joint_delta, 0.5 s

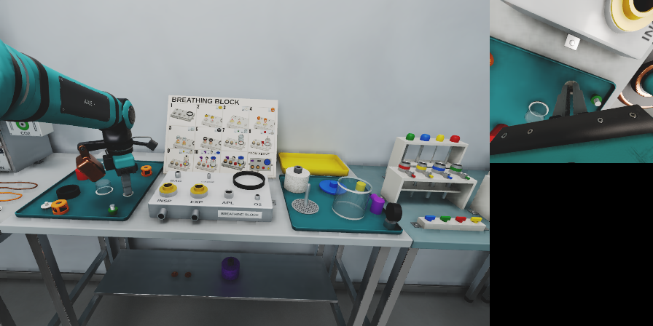R joints 12 0 110 0 70 -118, 631 -117 46, 0 0 -100, -96 -28 0, 7. Camera -76 -241 436, 86 -29 -41, -30 -95 4

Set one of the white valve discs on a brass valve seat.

R567474450500576433499
